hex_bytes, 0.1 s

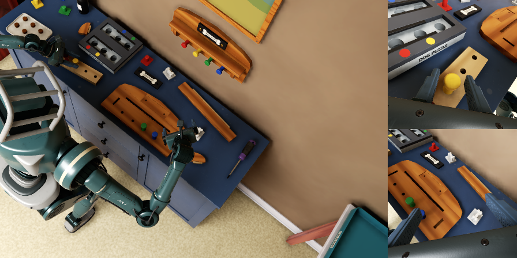R 167 1446 610, -1 64 77, 92 -29 26, 110. L -300 1610 978, 80 60 1, 2 -1 -100, 43. Base. Camera 1671, 14 91 38, 99 -16 0

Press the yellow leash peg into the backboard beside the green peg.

800800800800800800000800800800800800800F86800800800
